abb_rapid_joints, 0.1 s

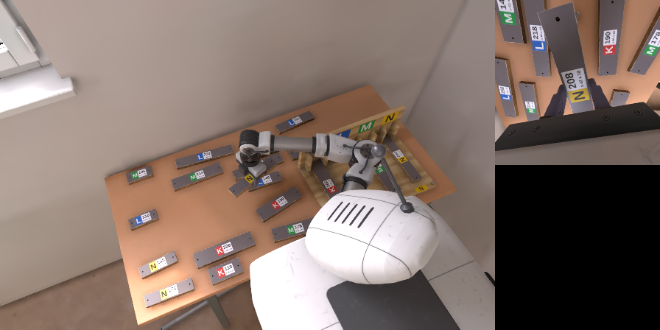R joints 55 97 -86 118 -83 90 134, 669 32 145, 0 0 -100, -94 -33 0, 41. Torso joints 688. Base. Camera 10 256 1322, 51 -16 -84, -37 -93 -5
MoveAbsJ [55.1,96.8,-86.3,117.8,-82.5,90.0,133.8], vmax, fine, tool0;
g_MoveTo 41.3;
Set_torso [688.1];
Set_base [0.0,0.0,0.0];

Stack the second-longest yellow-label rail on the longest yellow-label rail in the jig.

MoveAbsJ [62.1,98.1,-82.8,119.0,-79.6,92.5,123.3], vmax, fine, tool0;
g_MoveTo 31.5;
